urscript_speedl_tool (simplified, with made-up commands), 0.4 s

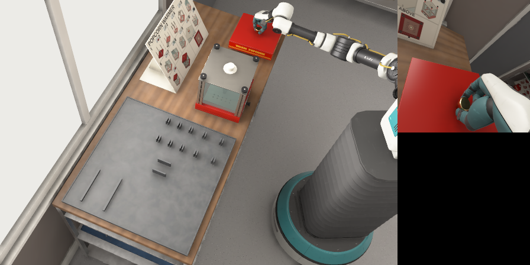R 416 1487 1501, 0 100 0, -60 0 80, 5, tips 15 33 123, 16 61 124, 7 45 63, -10 43 56, -22 42 51. Base. Camera 1583, 7 86 51, 100 -8 0

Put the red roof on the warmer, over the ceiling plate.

speedl(in_tool([0.033, -0.016, -0.125, 0.00, 0.00, 0.00]), a=5)
rq_move(255)
set_thumb([0.004, -0.002, 0.000])
set_index([0.000, 0.000, 0.000])
set_middle([0.000, 0.000, 0.000])
set_ring([0.000, 0.000, 0.000])
set_little([0.000, 0.000, 0.000])
set_base([0.000, 0.000, 0.000])
